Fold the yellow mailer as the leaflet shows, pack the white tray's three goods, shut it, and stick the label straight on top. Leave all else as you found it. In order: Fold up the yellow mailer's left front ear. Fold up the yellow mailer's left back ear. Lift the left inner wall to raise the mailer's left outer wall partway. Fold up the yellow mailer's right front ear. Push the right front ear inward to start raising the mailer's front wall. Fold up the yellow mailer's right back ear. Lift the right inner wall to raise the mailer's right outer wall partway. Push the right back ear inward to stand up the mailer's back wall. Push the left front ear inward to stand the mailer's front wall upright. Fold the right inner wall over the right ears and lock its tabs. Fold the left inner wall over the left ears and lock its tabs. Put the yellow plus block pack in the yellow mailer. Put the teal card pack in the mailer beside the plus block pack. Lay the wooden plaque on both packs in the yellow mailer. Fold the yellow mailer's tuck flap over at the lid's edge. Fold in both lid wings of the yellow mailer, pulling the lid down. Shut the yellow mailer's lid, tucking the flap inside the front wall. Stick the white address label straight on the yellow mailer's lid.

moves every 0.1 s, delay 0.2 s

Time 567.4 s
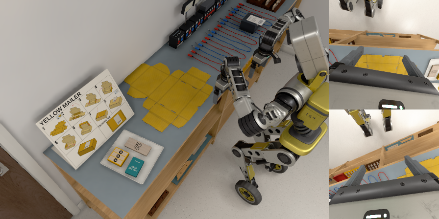C553 R624749502500600500428500431110e669704556 L573749459500600500428500430110e584703388

hold
R500498500 L500498500
R500493500e500493500 L500493500e500493500
R500487500e500486500 L500487500e500486500
R500481500e500481500 L500481500e500481500
R500477500e500479499 L500477500e501479500
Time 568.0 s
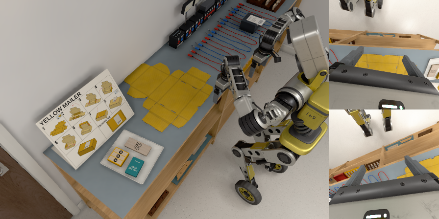C553 R624746501500600500428500431110e669703556 L573747459500600500428500430110e584702388

R500475500e500478499 L500475500e501478501
R500477500e500479500 L500477500e501479500
R500480500e500480500 L500480500e500480500
R500481500e500480500 L500481500e500480500
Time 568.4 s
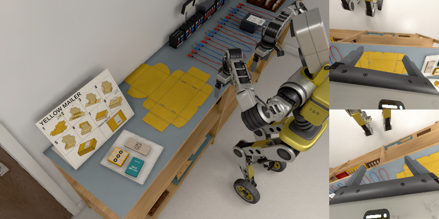C553 R624736502500600500428501431110e669694556 L573736459500600500428500430110e584693388

R500480500e500480500 L500480500e500480500
R500481500e500480500 L500481500e500480500
R500480500e500480500 L500480500e500480500
R500480500e500480500 L500480500e500480500
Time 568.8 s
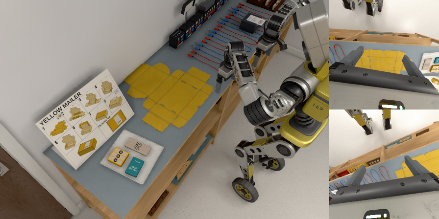C553 R624727502500600500428500431110e669685556 L573728459500600500428500430110e584684388

R500480500e500480500 L500480500e500480500
R500481500e500480500 L500481500e500480500
R500481500e500480500 L500481500e500480500
R500482500e500481501 L500482500e499481500
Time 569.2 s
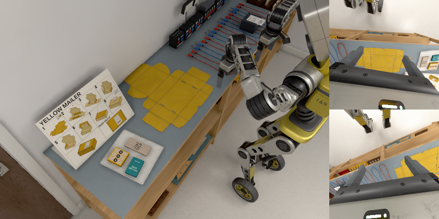C553 R624718502500600500428500431110e669676556 L573719459500600500428500430110e584675388

R500485500e499482501 L500485500e498482500
R500492500e499488501 L500491500e498488500
hold
hold
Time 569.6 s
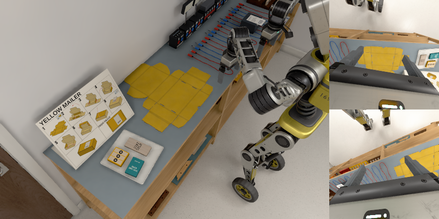C553 R624711501500600500428500431110e669668556 L573712459500600500428500430110e584667388

L500500500
hold
hold
R500499500 B500500502
B499500507
